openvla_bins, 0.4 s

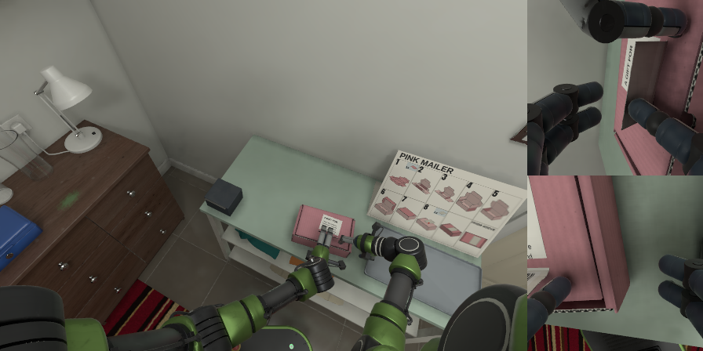R 325 265 937, -14 33 93, 89 46 -3, 70, tips 0 -44 145, 12 42 146, -12 42 147. L 222 209 924, 35 -55 76, -10 78 62, 20, tips 0 20 145, 12 -18 147, -12 -18 147. Base. Head 0 54. Camera 987, -1 -57 -82

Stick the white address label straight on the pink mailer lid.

128 128 128 128 128 128 139 128 128 128 128 128 128 128 128 128 128 129 129 121 128 132 42 128 128 128 128 128 128 128 128 128 128 128 128 128 128
